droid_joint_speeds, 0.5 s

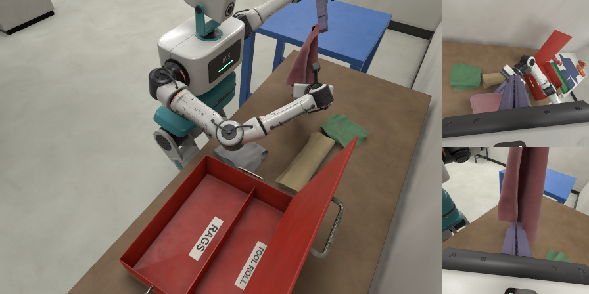R joints 80 7 -61 69 122 -83 -60, 417 144 168, -46 72 -53, 85 53 -1, 2. L joints 128 66 -74 108 122 -74 -125, 423 168 401, 51 -65 -56, -24 -73 64, 2. Torso joints 287. Base. Camera 704 -803 904, -38 53 -76, 81 59 1

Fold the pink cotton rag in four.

[0.00, 0.00, 0.00, 0.00, 0.00, 0.00, 0.00, 1.00, 0.00, 0.00, 0.00, 0.00, 0.00, 0.00, 0.00, 0.98, 0.000, 0.000, 0.000, 0.000]
